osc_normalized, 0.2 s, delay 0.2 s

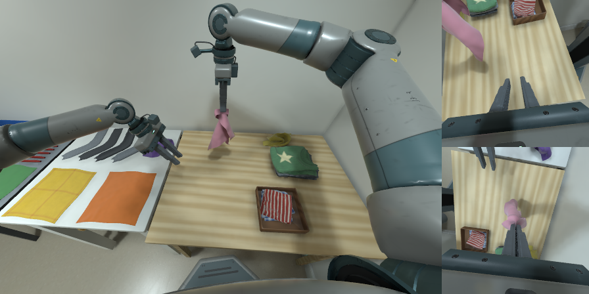R 639 -74 344, 0 0 -100, 99 -16 0, 3. L 539 129 179, -9 -48 -87, -98 20 -2, 27. Base. Camera 136 -8 660, 68 -8 -73, -11 -99 0

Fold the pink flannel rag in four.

[-0.025, 0.047, -0.145, 0.000, 0.000, 0.000, 0.95, 0.003, 0.004, -0.011, 0.060, -0.056, -0.080, 0.58, 0.000, 0.000, 0.000]
